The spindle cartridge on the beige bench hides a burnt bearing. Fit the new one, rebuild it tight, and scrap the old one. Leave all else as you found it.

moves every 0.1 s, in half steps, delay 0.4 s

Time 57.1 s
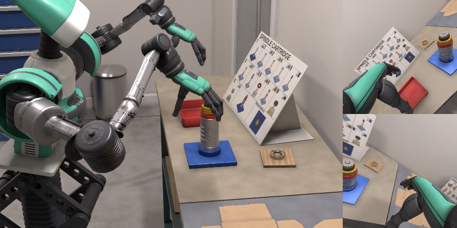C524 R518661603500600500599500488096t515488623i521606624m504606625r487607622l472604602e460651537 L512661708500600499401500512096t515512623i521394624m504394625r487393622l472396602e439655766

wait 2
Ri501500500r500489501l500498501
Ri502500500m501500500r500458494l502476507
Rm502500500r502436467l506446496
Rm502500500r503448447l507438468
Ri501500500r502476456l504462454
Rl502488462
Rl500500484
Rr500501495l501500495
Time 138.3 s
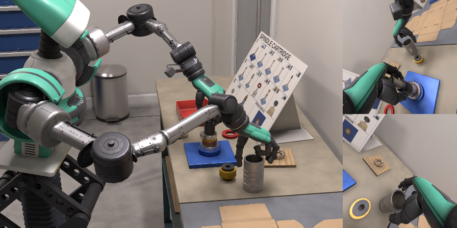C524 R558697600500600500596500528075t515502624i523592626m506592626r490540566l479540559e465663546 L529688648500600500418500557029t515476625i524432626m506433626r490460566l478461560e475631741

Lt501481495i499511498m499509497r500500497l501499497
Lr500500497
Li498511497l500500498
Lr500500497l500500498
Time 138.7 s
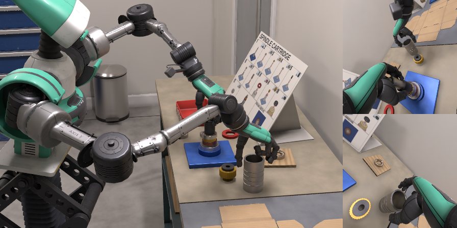C524 R558697600500600500596500528075t515502624i523592626m506592626r490540566l479540559e465663546 L529688648500600500418500557027t516474624i524432625m506433625r490460564l479461558e475631741

hold
Lr500499497l500499498
hold
hold
R500478500 L498474499r500499498l500499498
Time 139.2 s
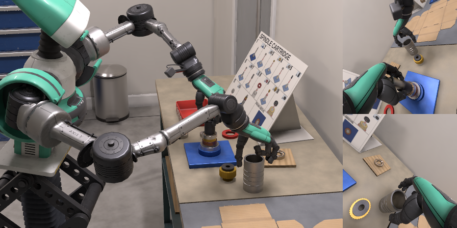C524 R558697600500600500596500528075t515502624i523592626m506592626r490540566l479540559e465663546 L529688648500600500418500557026t515474624i524433625m505434625r490460560l479460554e475631741

R499458502 L498448499
R492446506 L500422500
R487448513503500500500 L500406500r499499499e491464495
R486464514506502499500 L497396500e490460494
R483486514510506501500 L497396500e491464492
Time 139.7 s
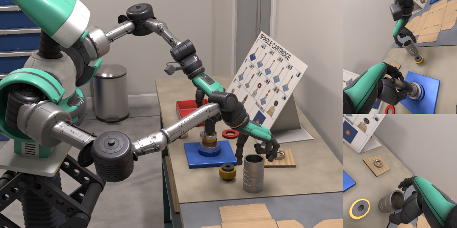C524 R558694600500600499596500528074t515502624i523592626m506592626r490540566l479540559e465663546 L529685648500600500418500557026t515474624i524433625m505434625r490459557l478459552e475631741

R479502516516510503500 L500414500e495474491
R478504520522512502500 L509434502e499480489
R470510527524514502500 L522472511500504500500e503500497
R461512538527516502500 L537502518498510499500e504510501
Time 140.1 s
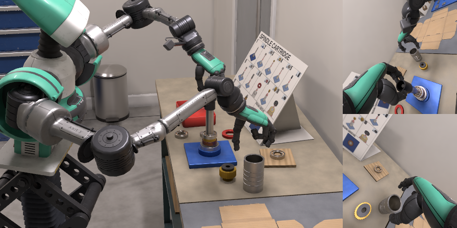C524 R555685602500600502596499527075t515502624i523592626m506592626r490540566l479540559e466659546 L529665648500600500418500557026t515474624i524433625m505434625r490458556l478458551e473624740

R457514542530516502500 L554534526500514500500
R457514542530516502500 L567550532500516500500
R457516539529516503500 L576560534500518500500
R457516539529516503500 L576562534500520500500
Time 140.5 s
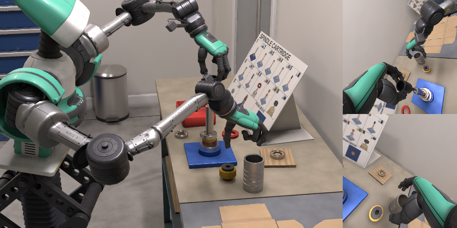C524 R549687608500598519599497517075t515502624i523592626m506592626r490540566l479540559e463662542 L532654649500600500419500559026t515474624i524433625m505434625r490458556l478458551e473620739

R455516541530516502500 L567568532500522497500
R455516541528516500500 L558576527500522497500
R458516541527514502500 L549584523501520498500e517538486
R462514536524512502500 L540590518500518500500e516538484
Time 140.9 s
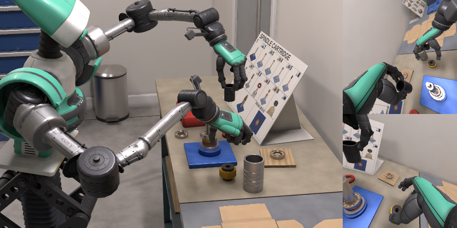C524 R540690618502592540600496503075t515502624i523592626m506592626r490540566l479540559e457669538 L547666656499600500428499569026t515474624i524433625m505434625r490458556l478458551e476627739

R470510527519510503500 L527592512498516499500e511540491
R479506519513508500500 L515586507500514497500m501507498
R488504511507504501500 L506568505501510498500
L502546501500506500500
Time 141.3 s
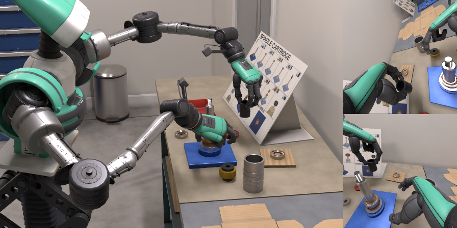C524 R531692626506583556600498492074t515502624i523592626m506592626r490540566l479540559e451676536 L558681662500600500438500579026t515474624i524433625m505434625r490458556l478458551e480636736

L498522499500504500500
hold
hold
hold
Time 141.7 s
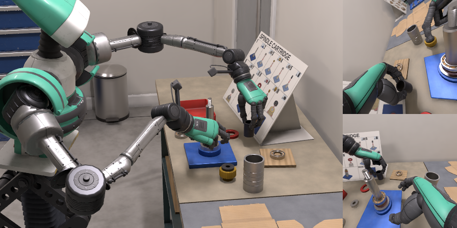C524 R527694631509576564599500486074t515502624i523592626m506592626r490540566l479540559e448679536 L562701664500600500447500585026t515474624i524433625m506433625r490458556l478458551e482645733

hold
Rt500498500i499502500m500494499
Rt500494500i497507500m499477491 L500498500
Rt500489500i494511499m499457469
Rt500488499i493511498m500460455
hold
